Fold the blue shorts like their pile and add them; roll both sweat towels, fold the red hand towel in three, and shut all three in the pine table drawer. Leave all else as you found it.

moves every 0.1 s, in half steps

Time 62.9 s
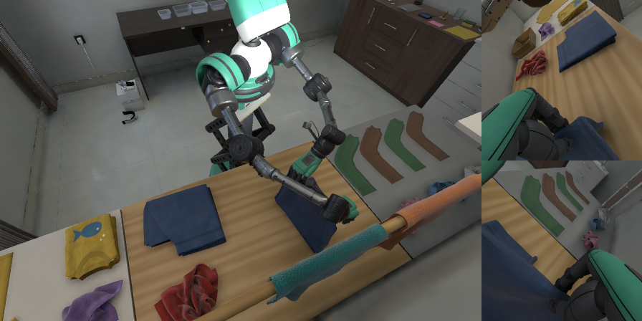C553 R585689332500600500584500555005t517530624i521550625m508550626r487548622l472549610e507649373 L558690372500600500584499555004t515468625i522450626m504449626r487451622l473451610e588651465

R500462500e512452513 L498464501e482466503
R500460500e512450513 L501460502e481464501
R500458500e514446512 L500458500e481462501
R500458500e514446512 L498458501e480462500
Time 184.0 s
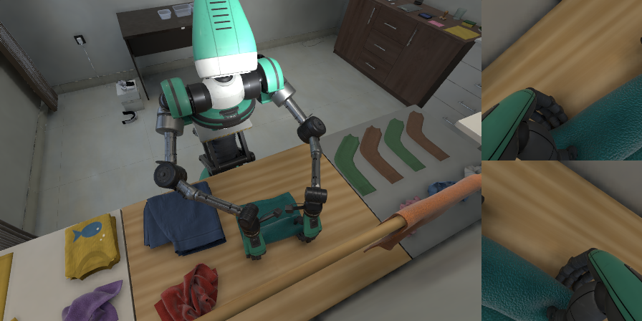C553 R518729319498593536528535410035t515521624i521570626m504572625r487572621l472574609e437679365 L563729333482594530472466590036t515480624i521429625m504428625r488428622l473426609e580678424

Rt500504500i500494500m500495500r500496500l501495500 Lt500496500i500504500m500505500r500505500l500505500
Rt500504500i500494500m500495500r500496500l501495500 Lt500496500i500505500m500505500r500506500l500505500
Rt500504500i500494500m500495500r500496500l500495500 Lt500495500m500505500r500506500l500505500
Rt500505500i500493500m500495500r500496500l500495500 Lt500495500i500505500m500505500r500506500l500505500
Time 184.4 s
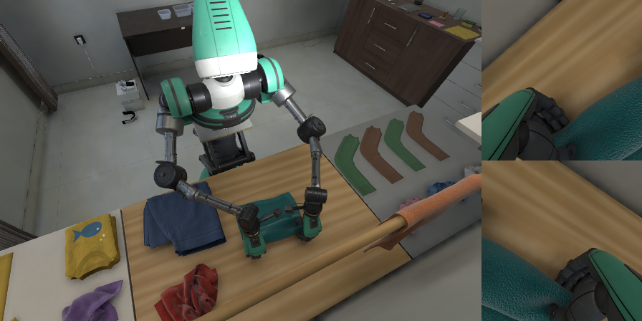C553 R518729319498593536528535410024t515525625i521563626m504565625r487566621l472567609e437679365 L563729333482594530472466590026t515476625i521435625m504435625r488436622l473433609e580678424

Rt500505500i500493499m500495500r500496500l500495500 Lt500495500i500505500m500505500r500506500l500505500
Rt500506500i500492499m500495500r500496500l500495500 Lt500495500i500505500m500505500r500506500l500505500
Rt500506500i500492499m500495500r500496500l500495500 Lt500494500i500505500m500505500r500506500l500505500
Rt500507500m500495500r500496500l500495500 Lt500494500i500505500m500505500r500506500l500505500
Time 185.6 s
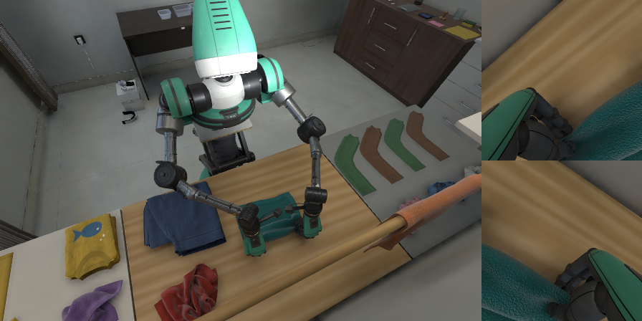C553 R518729319498593536528535410011t515527625i521555626m504552626r487549622l473549609e437679365 L562729333482594530472466590009t515472626i521449626m504448626r487453622l473451609e580678424

Rt504540483i498480491m501489494 Lt503464487i498515493m501508495
Rm501488494 Lt505457480i498520490m501512493
Rt503539483 Li496521490
Ri495480491 Lt504460481m501512494
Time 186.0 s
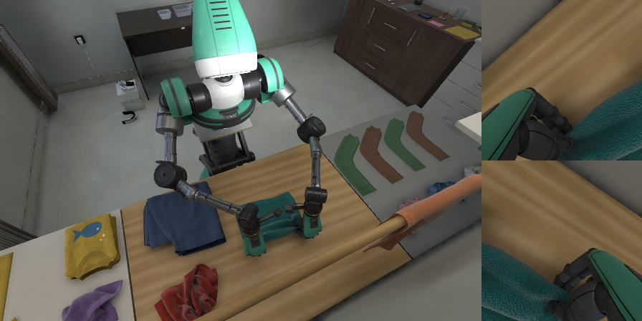C553 R518729319498593536528535410009t516529625i524554626m506552626r487548622l473549609e437679365 L562729333482594530472466590005t515467625i522447626m503447626r487452622l473451609e580678424

Rt504539483m499487493
Ri496479491 Lm501512494
R500502500t504540483i498478490m500486493 Lt504460481m500513494
Ri498477490 L500504500
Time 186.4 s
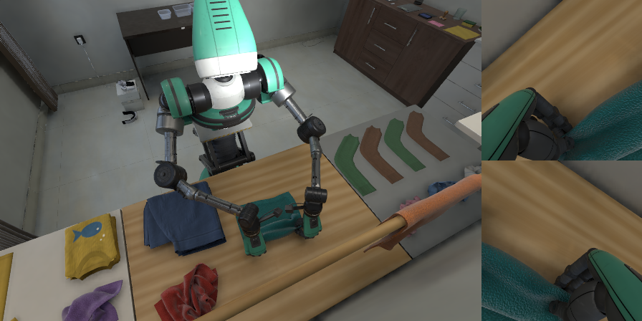C553 R518729319498593535528535410009t514529625i522553626m501552626r487548622l473549609e437679365 L562729333482594530472466590005t516467625i522447626m505447626r487452622l473451609e580678424

Rm504486494 Li497523489
R500502500t505541482
R500504500t505542482i497477490 L501504502m499513493
Ri497477489
hold
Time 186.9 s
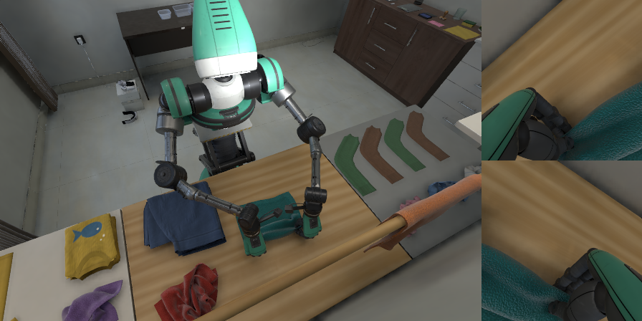C553 R518729319498594535528534410008t514527625i522552626m501550627r487548622l473549609e437679365 L562729333482594530472466590005t515467625i521447626m503448626r487452622l473451609e580678424

R500504500t505544481i497477489
L500506500i498524489
R498506501
R498506501 L501506502
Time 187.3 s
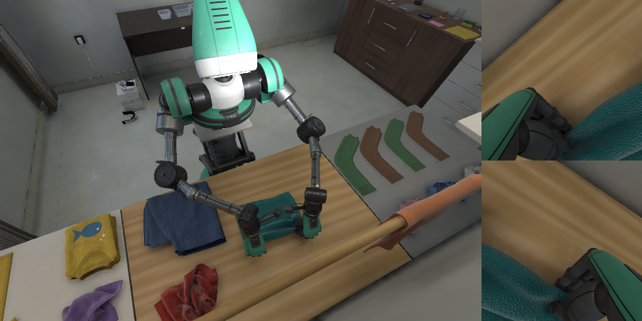C553 R518729319498593535528534410008t514528625i521552626m501551627r487548622l473549609e437679365 L562730333482594530472466590005t515467625i521448626m502448626r487452622l473451609e580678424

Rm504486493 Lt505459481
hold
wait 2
R500498503493500498500 L502498503496498498500
R499492508486498495500 L502492506489498496500
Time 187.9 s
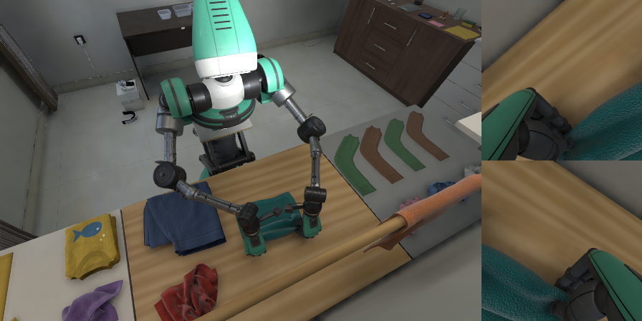C553 R518728319499595532528531409008t514528625i521552626m502551627r487548622l473549609e436679366 L562729333482594528471468590004t515467625i521448626m502448626r487452622l473451609e580678425

R497484512480498493500 L501482512480496493500
R496476515474496492500 L499476516473496490500
R496474518471496491500 L497474520470496490500
R495474521470496490500 L495476521470496490500
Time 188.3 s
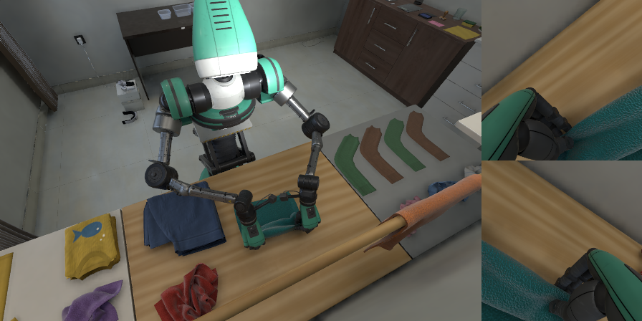C553 R518724321504599514532512406008t514529625i521553626m502551628r487549623l473549609e428681366 L562725336489599508467488594004t515466625i521447626m502447627r487452622l473451609e587680434

R494480522470496490500 L497480522470496490500
R492484523472496489500e458502506 L495484524470496490500m503514493
R493486525472498489500 L493486525470498490500
R493486528472500489500 L493488528470500490500
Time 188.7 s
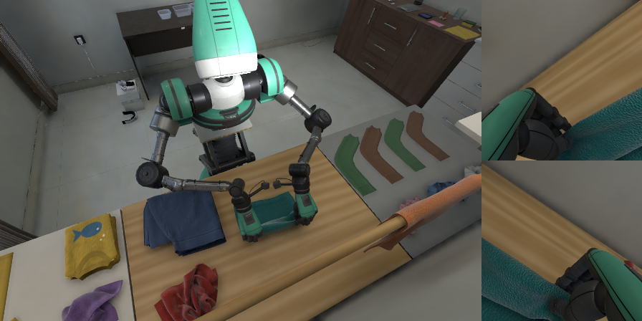C553 R517721325512599492534488407008t515530625i521554627m502552628r487549623l473549609e419682368 L561721340496599486466512593004t515465625i521446627m500447627r487452622l473451609e593683444

R491488532470500490500 L493488530470500490500
R489492533470500490500 L491492532472500489500e516506548
R489494533472500489500 L491496532472500489500i497526488
R489498533472500489500 L491498532470500490500
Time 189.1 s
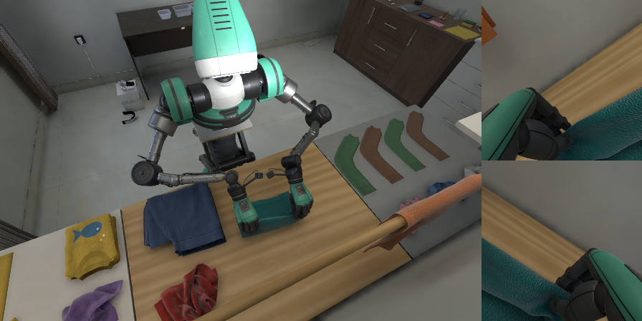C553 R515719331520594471532466412008t515531625i521555627m502553629r487549623l473549609e412685372 L559719346504594465468534588004t515465625i522445627m500446628r487452622l473451609e596685455

R490504534472500489500 L490504534470500490500
R490508534470500490500 L490508534472500489500
R490512537469500488500 L490514537472500489500
R488514538469500488500e484520522 L488516538470500490500
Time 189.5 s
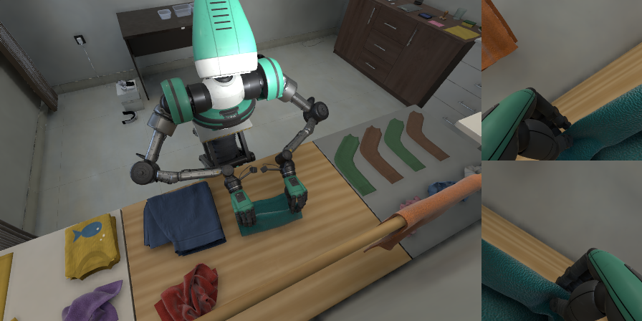C553 R513720338527584452529445421007t515532625i521556627m502553629r486549623l473549609e407690377 L558721352510584446471554579004t516464625i522445627m500446628r487452622l473451609e597689465

R488516538473500490500 L488516538472498489500
R490516537476500491500 L490518537474498489500
R490518534480500493500 L490518534480500493500e497508532
R491518532485500493500 L493518530484500495500
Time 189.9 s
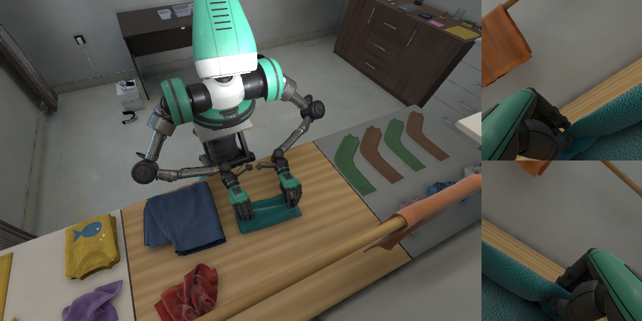C553 R511723345532573439525432431007t515533625i521556627m502553629r486549623l473549609e405694381 L555724360515573433475568568003t516464625i522444627m500446628r487452622l473451609e595693474

R495514524489500496500 L495514524489500496500
R497510517492500496500 L497512517493500498500
R499504508 L499506508
L500504503499500498500
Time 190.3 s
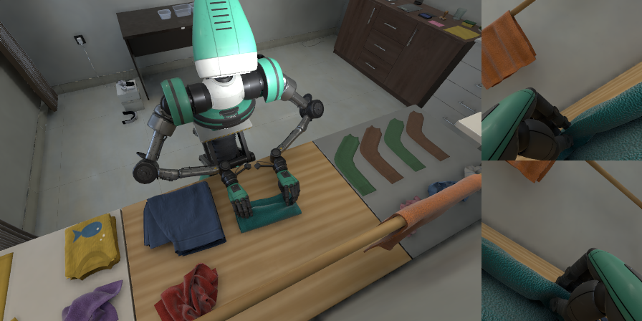C553 R511725348533569436524428435007t515533625i521556627m502554629r486550623l473549609e405696384 L555726362516569430476572565003t516464625i522444627m500446628r487452622l473451609e595693477

hold
L500500500
hold
R502500493 L502498496
R505500484497502500500 L504500492
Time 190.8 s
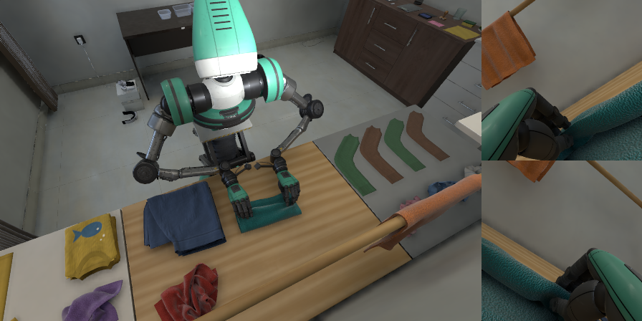C553 R511725347533569436524428434007t515533625i521556627m502554629r486550623l473549609e405696384 L555726362517569430476572566003t516463625i522444627m500446628r487452622l473451609e595693477

R506500481 L504500489
R507500482 L504500489
R504500489500500500500
hold
